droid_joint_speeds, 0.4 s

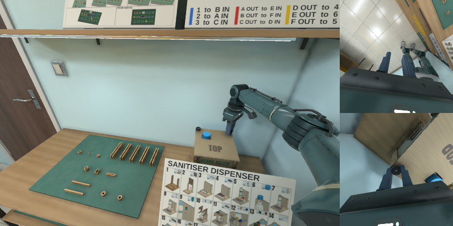R joints 73 55 -67 46 77 -90 -30, 529 -547 231, 0 0 -100, -33 94 0, 24. L joints 144 82 -117 125 111 -108 44, 308 350 430, 0 0 -100, 0 -100 0, 31. Torso joints 502. Base. Head -24 30. Camera 112 -37 675, 79 -35 -50, -41 -91 0

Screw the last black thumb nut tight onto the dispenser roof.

[0.00, 0.01, 0.00, 0.02, 0.00, -0.01, 2.00, 1.00, 0.00, 0.00, 0.00, -0.01, 0.01, -0.01, 0.00, 0.72, -0.003, 0.000, 0.000, 0.000, 0.00, 0.00]
